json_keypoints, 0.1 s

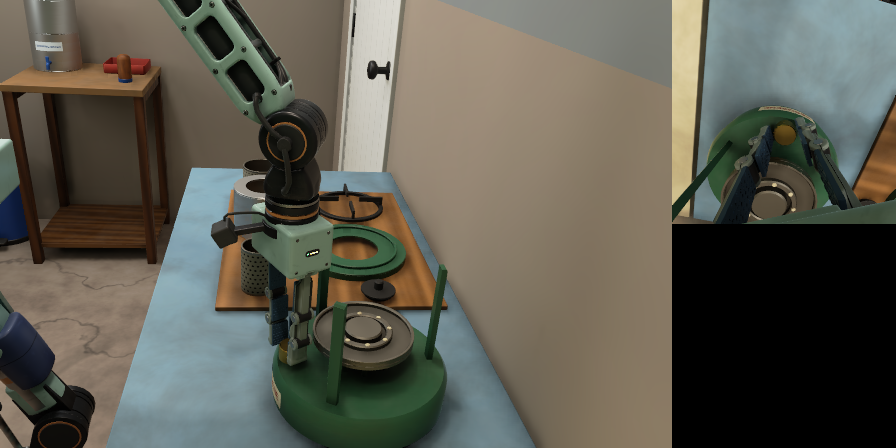R 535 -163 92, 0 0 -100, -48 88 0, 36. Base. Camera 497 -784 568, 13 89 -44, 99 -11 7
{"arm": {"points": [534.2, -162.8, 211.8, 548.2, -187.7, 92.0, 521.2, -138.6, 91.7]}, "base": [0.0, 0.0, 0.000]}

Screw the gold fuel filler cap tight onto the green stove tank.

{"arm": {"points": [536.4, -164.9, 211.7, 558.7, -182.8, 91.9, 515.3, -147.3, 91.6]}, "base": [-0.2, -0.2, 0.000]}
